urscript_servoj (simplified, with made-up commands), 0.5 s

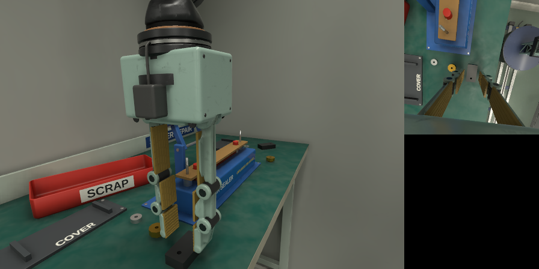R joints -20 42 129 -1 9 -69, 580 197 53, 0 0 -100, -100 0 0, 49. Torso joints 166. Camera 404 424 257, 52 -82 -23, -85 -53 -3
servoj([-0.3465, 0.7294, 2.2540, -0.0257, 0.1589, -1.1968])
rq_move(185)
set_torso([0.166])

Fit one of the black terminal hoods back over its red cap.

servoj([-0.3459, 0.7667, 2.2527, -0.0219, 0.1216, -1.2011])
